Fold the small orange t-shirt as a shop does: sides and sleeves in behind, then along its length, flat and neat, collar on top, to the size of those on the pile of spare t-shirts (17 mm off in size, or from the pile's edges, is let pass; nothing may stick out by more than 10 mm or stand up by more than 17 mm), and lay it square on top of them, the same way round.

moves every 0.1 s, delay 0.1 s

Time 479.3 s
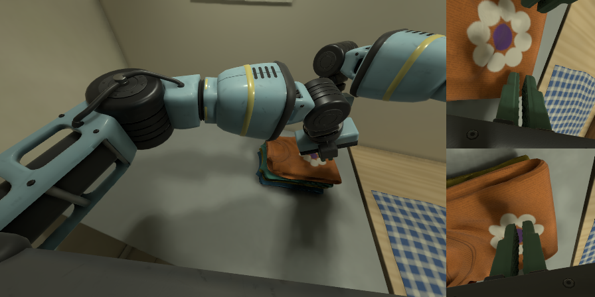C549 R577583333514595472596480482007e603523280 L573584313554584510584448484006e468533298 E506549

R503521491498501501500 L505521505
R498517495 L500517504501499501500
R494513498 L495513502
R491507500500500500497 L492508502501500502500
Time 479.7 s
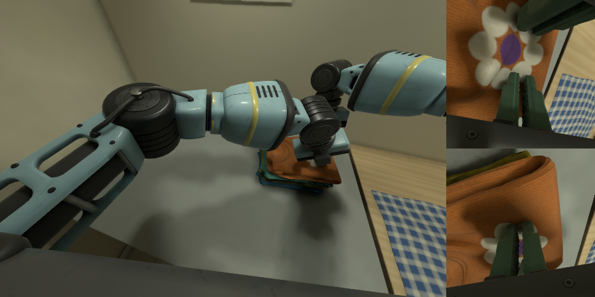C549 R578593330513594469596480482007e605527279 L575593315553584512584448485006e470538297 E506549

R490504502e493499505 L490505502
R494502502500500500508 L493502501
L497501501500500501500
hold
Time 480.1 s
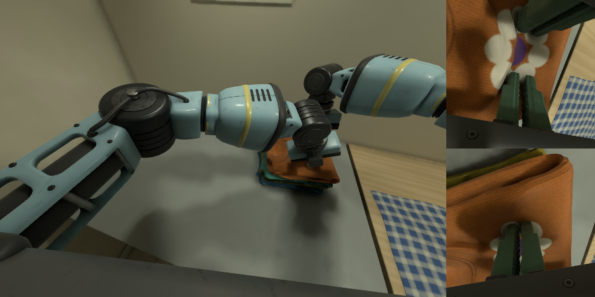C549 R575594330513594469596480482006e603528281 L572595316552584513585450484006e468539298 E506549

hold
hold
hold
R500499500 L500499500
R500498500 L500497500
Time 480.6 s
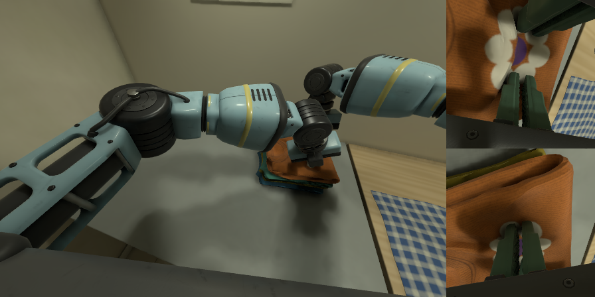C549 R575594330513594469596480482006e603528281 L572595316552585513585450484006e468539298 E506549

R500496500 L500496500
R500495500 L500495500
R500495500 L500495500
R500496500 L500495500
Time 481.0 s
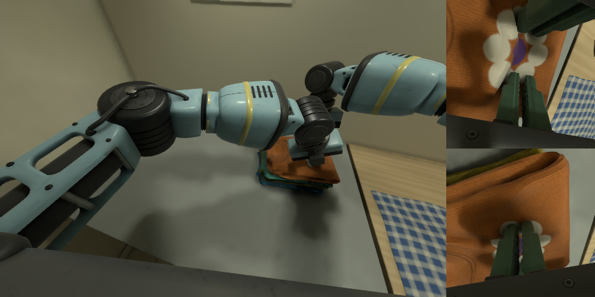C549 R575593330513594469596480482006e603528280 L572594316552585513585450484006e468538298 E506549

R498497501 L499497500
R497498501 L497499500
R494499502 L494500501500500501500
R492500503501499500500 L491500501499501502500
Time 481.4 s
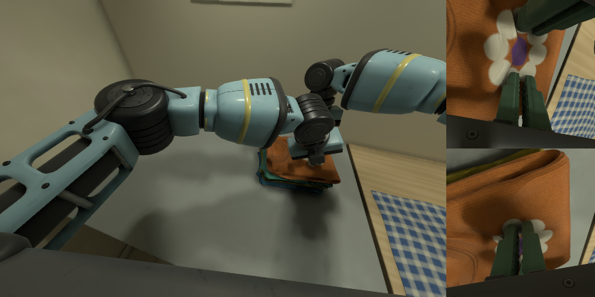C549 R574592330513594469596480482006e603527281 L571592316551585513585450484006e467537299 E506549

R490500503 L489500501499501503500
R489500503501500499500 L489500501
R490500503501500499500 L491499500500500502500e495495502
R492500503501500500500e493498501 L491500500499501502500e495493501
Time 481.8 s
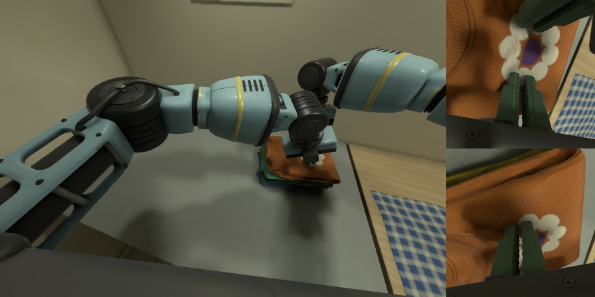C549 R570592332514595471596480482006e600527282 L567592316549586511587453484006e464537300 E506549

R492500503502500501500 L491500500499501502500e495497502
R492500504 L491500500499500502500e496499502
R492502503501499500500 L491502499499500502500
R492499504 L492499500500501502500
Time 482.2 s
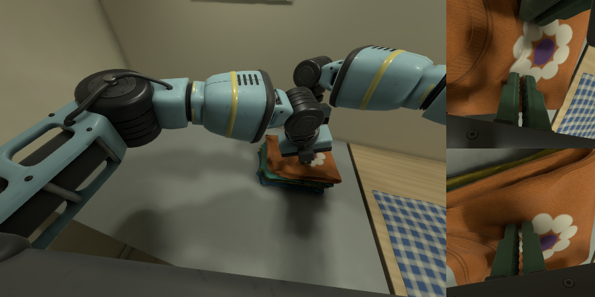C549 R566591333514595473596481482006e598526283 L563591316546588510588455484006e462534300 E506549

R492501504502500500500 L492501500499501502500
R493501504 L492501499
R493500504502500500500 L491501499499500502500
R492500504502499501500 L491500500499501502500
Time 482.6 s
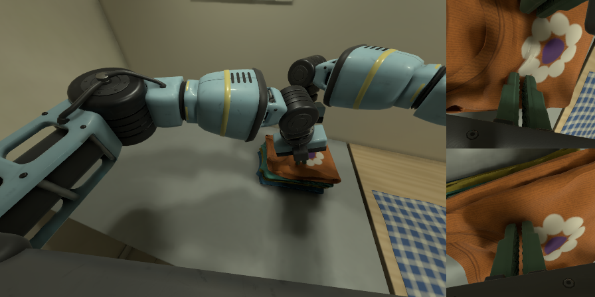C549 R563591335514596475597481482006e595527284 L559592315544589508589457484006e459534301 E506549

R492500504502499501500 L492500499499501502500
R492501504502500500500 L492501498499501502500
R492501504503500500500 L491501499498501502500
R492501504 L491500499498501502500
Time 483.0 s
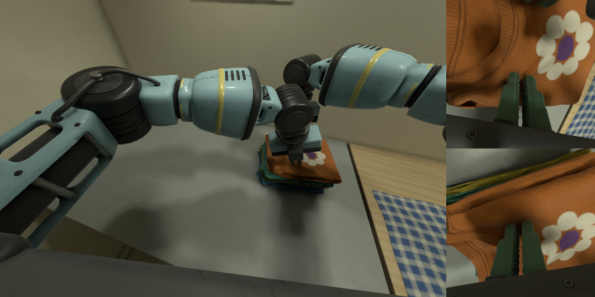C549 R560591336514597478597482482006e593527285 L556592315542591507590460483006e457534301 E506549

R492500505503499501500e495495501 L491500499498501502500
R492500505504499501500e497496501 L491500498498501503500
R493500505504500500500e497499501 L491501498
R493502505503500500500e496499501 L491502498498501502500
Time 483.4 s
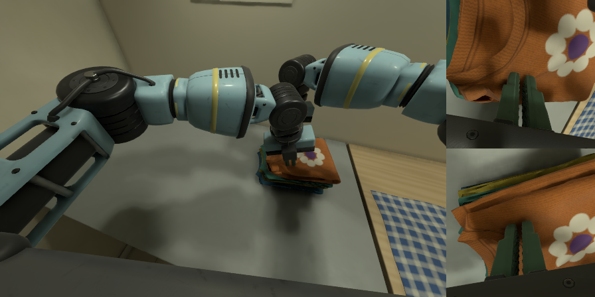C549 R556592339513598483597484482006e592526285 L552593315539592503591462483006e455534302 E506549

R493501504503499500500e497499501 L491501498498501503500
R493499505503499501500 L492499499499500503500
R493503503502500501500 L493503498499500502500
R494501504503500501500 L493501500499501502500
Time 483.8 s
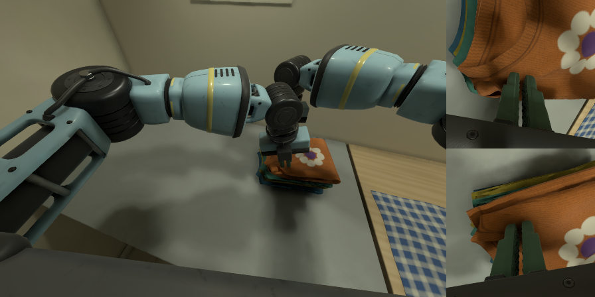C549 R553593341512598487597486482006e590527286 L548593314535594501592466483006e453534302 E506549

R494504504 L494504500499501502500
R495506503502500500500 L495506500499500502500
R495506503 L494507499
R495505503501500501500 L494505499500500501500
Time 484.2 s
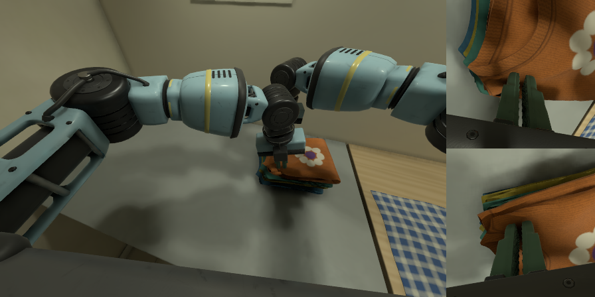C549 R550594342512599490597486482006e589527287 L545595314533594499593468483006e452534303 E506549

R495503503501499501500 L494503499499500502500
R495501503502499500500 L493502500
R495501503 L493501499
R495501503 L493501499500501501500
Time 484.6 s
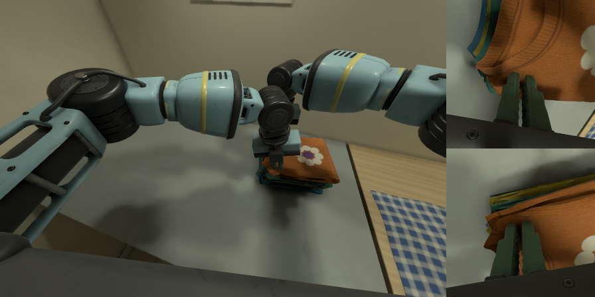C549 R548596343511599492598487482006e588528287 L543596314531595499594469483006e450535303 E506549

R495501502 L495500499
R496500502501500501500 L496500499499500501500
R497500501 L496500499
R498500501 L497500500
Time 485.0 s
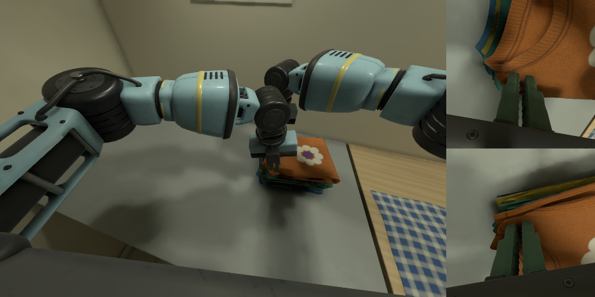C549 R546596345511599494598488482006e586529288 L540596313530595498594470483006e448535303 E506549

hold
hold
hold
R500496500 L500496499
R500490500 L499490499
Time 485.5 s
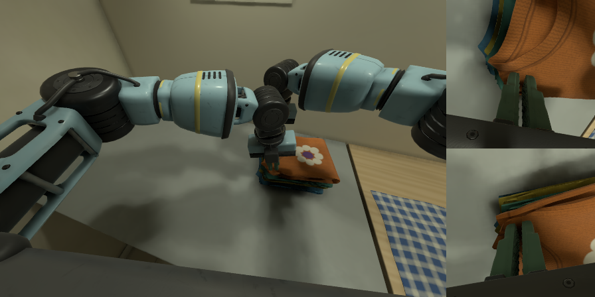C549 R546596345511599494598488482006e586529288 L539596313530595498594470483006e447535303 E506549

R500484501501500501500 L499484499e497488499
R500480501502500502500e504488497 L499480499e499486499
R502479501501500502500e504487496 L501479498e500487499
R504479501501500502500 L502479497
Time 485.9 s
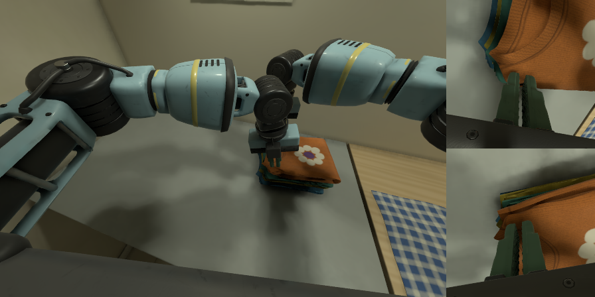C549 R546589345509599495598490482006e587525287 L539590312530595498594470483006e447530303 E506549

R507481501501500502500 L504480496
R510481501501500503500 L505480496500500501500
R512481501 L507481495
R514481501500500502500 L509482494501500501500
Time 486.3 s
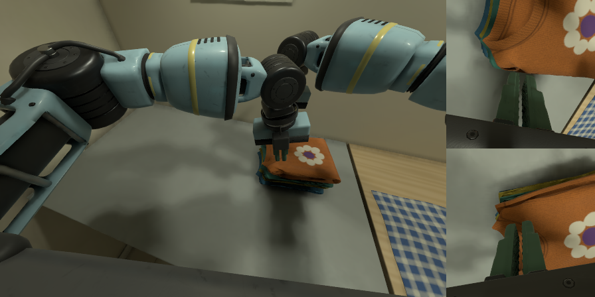C549 R549580345506600497598494482006e590521285 L541581311529596498594471483006e448525302 E506549

R516482501500500502500 L510482493
R520483501500500502500 L512483492501500501500
R522484501500500502500e513493491 L513484491501500502500
R522485501500500503500e512493492 L514486491
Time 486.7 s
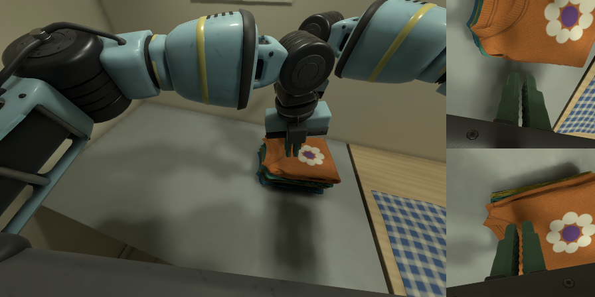C549 R556572346503600497598497482006e595519282 L545573308528596499595472483006e453521300 E506549

R519489501e509495494 L511489493501500501500
R514493500500500501500 L508493495
R507496500 L505496497
hold
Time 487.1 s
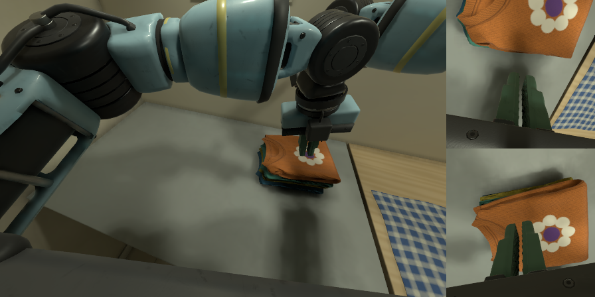C549 R564567346500600497598500482006e599516279 L550568305526596500595474482006e459518298 E506549

hold
hold
R502504501500500500505 L502502501500500499500
R505509503499500500514 L505505503500500498500
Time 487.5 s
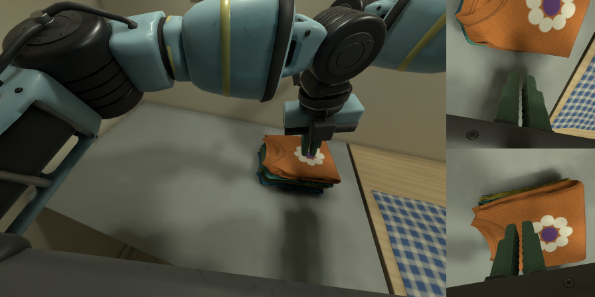C549 R564567346499600497598500482007e600516279 L551567305527596500595474482006e460518298 E506549

R508513504499500499500 L508508505500500497500
R509516505500500499510 L510509506500500495500e502505501
R510518505500500499500 L511510506499499495500
R510518505499500499510 L511510507499499495500
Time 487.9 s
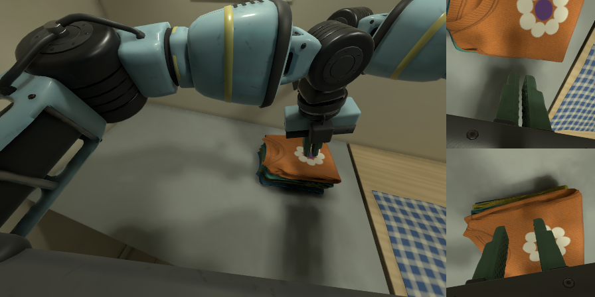C549 R568573348500600496598499482030e600519280 L554570307532595500593469483006e460519298 E506549

R510517506 L511510507500500495500
R510518506499500499509 L510510507500500495500
R511518506 L510510506500500495500
R510518505500500499510e499506502 L511510506500500495500
